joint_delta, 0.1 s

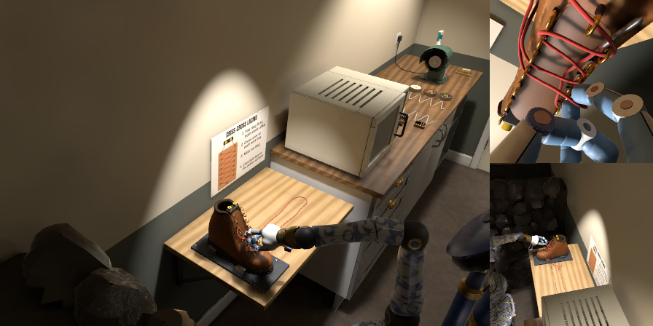R joints 57 6 77 107 -66 29 -20, 627 67 958, 86 -11 -50, 12 99 -3, 15, tips 0 28 101, 8 4 147, -8 4 147. Torso joints 256. Base. Camera 121 1125 2038, 38 -75 -54, -87 -48 5

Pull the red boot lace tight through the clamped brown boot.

R416530462475469557654498t500499499i499499500m501500500 B500500500
